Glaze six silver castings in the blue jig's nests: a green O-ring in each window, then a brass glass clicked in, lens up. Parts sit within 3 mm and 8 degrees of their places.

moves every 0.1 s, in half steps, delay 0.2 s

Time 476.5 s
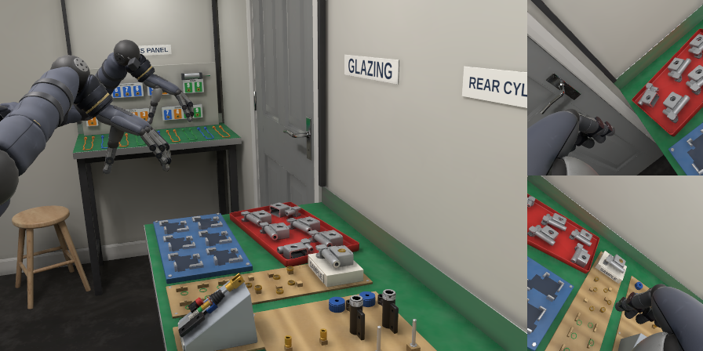C515 R431565516500600500598500521096t515488623i521606624m504606625r487607622l472604602e395547436 L429561637500600500402500479096t515512623i521394624m504394625r487393622l472396602e352554676

hold
R500498500
R500496500
R500492500e500492500 Le496496502
R500486500e500486500 Le495492503
R500484500e500482500 Le495490503
R497482500e500480500 L498502499e492490504
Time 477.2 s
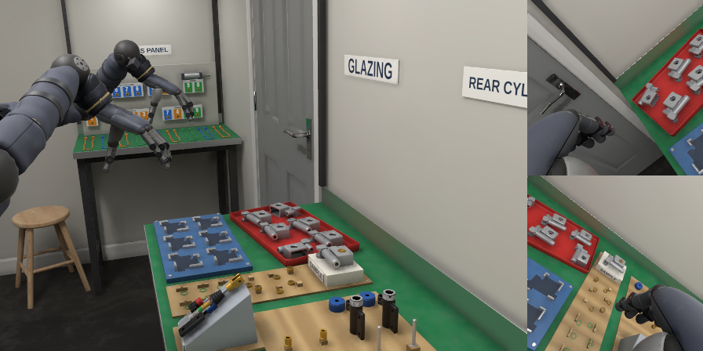C515 R431564516500600500598500521096t515488623i521606624m504606625r487607622l472604602e395546437 L429561637500600500402500479096t515512623i521394624m504394625r487393622l472396602e352554676

R498476499e500476500 L500502500e492490506
R500474500e500474500 Le491486505
R500470500e500470500 Le491484505
R500468500e500466500 Le489482507
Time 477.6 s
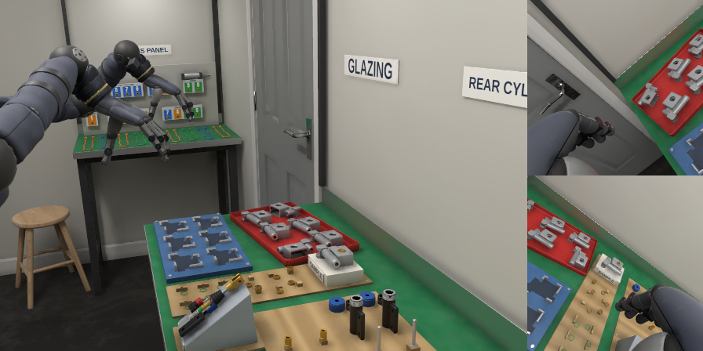C515 R431559516500600500598500521096t515488623i521606624m504606625r487607622l472604602e395542436 L429561636500600500402500479096t515512623i521394624m504394625r487393622l472396602e350552677

R500464500e500464500 Le489480504
R500462500e500462500 Le488478505
R499462502e500460500 Le488476505
R499460502e500460500 Le489476504
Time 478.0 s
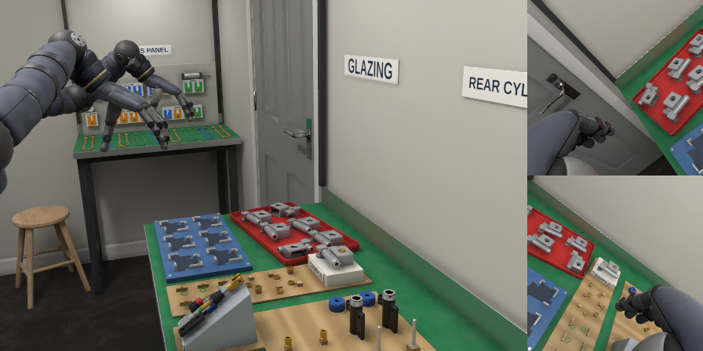C515 R431552516500600500598500521096t515488623i521606624m504606625r487607622l472604602e395534436 L429561637500600500402500479096t515512623i521394624m504394625r487393622l472396602e348547678

R500456500e502460501 Le489476504
R500456500e500460500 Le487476503
R500456500e500458500 Le487474503
R498456499e500456500 Le487472503
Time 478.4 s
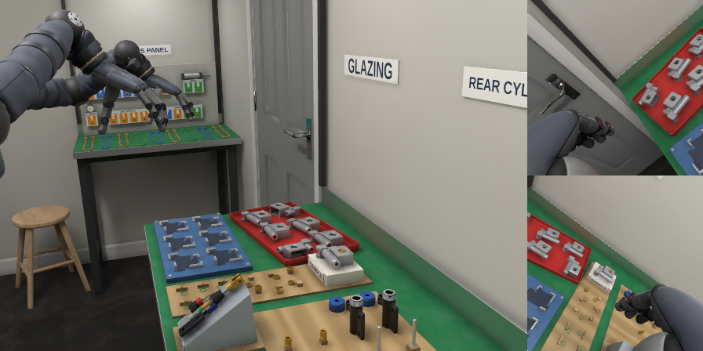C515 R431544516500600500598500521096t515488623i521606624m504606625r487607622l472604602e395525437 L429561637500600500402500479096t515512623i521394624m504394625r487393622l472396602e346542679

R498456499e498456499 Le489472504
R500456500e500460500 Le492476501
R500456500e502460501 Le492476501
R500458500e500460500 Le492472501
